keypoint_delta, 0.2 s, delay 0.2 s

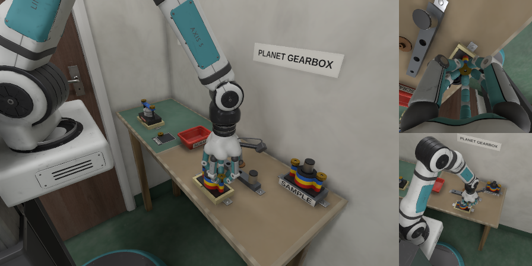R 56 427 486, -1 100 0, -95 -1 -31, 23, tips 0 -20 146, 18 -6 146, 11 16 146, -12 16 146, -19 -6 146. Base. Camera 511, -1 50 86, 100 2 0

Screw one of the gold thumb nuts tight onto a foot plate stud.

R500498500483501527520501470t500499500i501500500m501501500r499502500l499500500 B500500500
